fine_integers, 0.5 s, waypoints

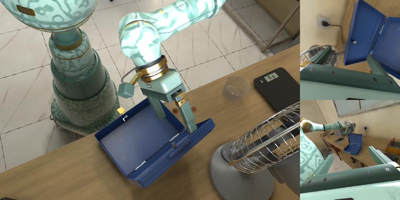R 422 -66 394, -11 97 -21, 99 10 -4, 110. L 358 529 258, 39 59 -71, -39 -59 -70, 110. Camera 595 502 747, -48 -8 -87, -30 95 8
42190,-6640,39405,-12917,-13903,-10032,11000,35793,52895,25816,-22780,6854,-2806,10988

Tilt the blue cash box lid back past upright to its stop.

42207,-6620,39435,-12919,-13908,-10039,11000,33783,49862,29715,-22785,6834,-2729,11000
